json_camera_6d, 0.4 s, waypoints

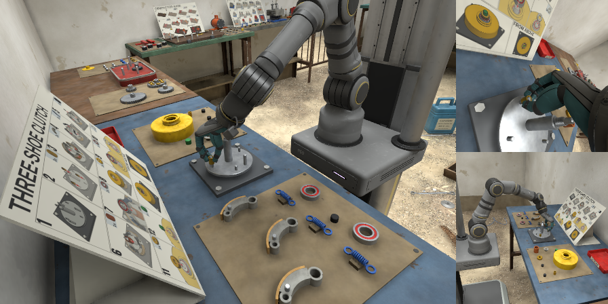R -40 13 640, 6 82 57, -87 -23 43, 6, tips 13 29 104, 20 48 105, 5 49 105. Base. Camera 405, -8 -84 -54
{"arm": {"position": [-0.040, 0.013, 0.640], "rotation": [-0.489, 0.518, -0.701, -0.870, -0.234, 0.435], "gripper": 0.006, "thumb": [0.013, 0.029, 0.104], "index": [0.020, 0.048, 0.105], "middle": [0.005, 0.049, 0.105]}, "base": [0.000, 0.000, 0.000]}

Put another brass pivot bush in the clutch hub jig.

{"arm": {"position": [-0.040, 0.022, 0.647], "rotation": [-0.489, 0.518, -0.702, -0.870, -0.233, 0.434], "gripper": 0.000, "thumb": [0.013, 0.034, 0.103], "index": [0.020, 0.046, 0.104], "middle": [0.005, 0.046, 0.104]}, "base": [0.000, 0.000, 0.000]}
